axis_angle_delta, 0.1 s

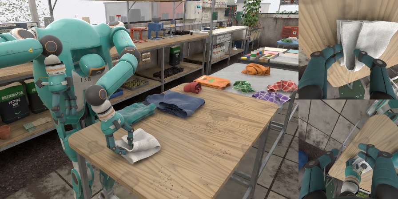R 345 -241 976, 13 -1 -99, -63 77 -9, 50, tips 0 -34 145, 12 32 146, -12 33 147. L 484 -97 836, 21 31 -93, 4 95 32, 25, tips 0 22 146, 12 -20 147, -12 -20 147. Base. Camera 1024 -510 1317, -65 65 -39, 71 70 -1

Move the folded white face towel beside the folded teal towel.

right position: 0.0 0.0 0.0; gripper: 5.0; thumb: 0.0 0.0 0.0; middle: 0.0 0.0 0.0
left position: -0.1 -2.1 0.4; rotation: -0.96 -0.12 -0.24 4.2; gripper: 3.0; thumb: 0.0 0.2 0.0; index: 0.0 -0.3 0.0; middle: 0.0 -0.3 0.0
base: 0.0 0.0 0.0
